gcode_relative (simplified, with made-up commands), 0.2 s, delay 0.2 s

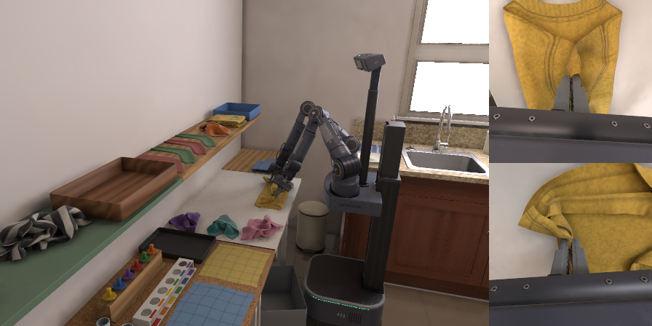R 529 -146 773, 39 0 -92, -92 -1 -39, 4. L 449 79 784, 43 1 -90, 90 -12 43, 2. Base. Camera 70 2009 1670, 27 -90 -33, -96 -29 1

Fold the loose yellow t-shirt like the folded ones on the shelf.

T1 G91 G1 X0.7 Y-1.2 Z-0.7 A0.0 B4.1 C0.0 S34.2
T2 G91 G1 X-1.8 Y0.4 Z-1.1 A-0.3 B3.6 C1.3 S25.3
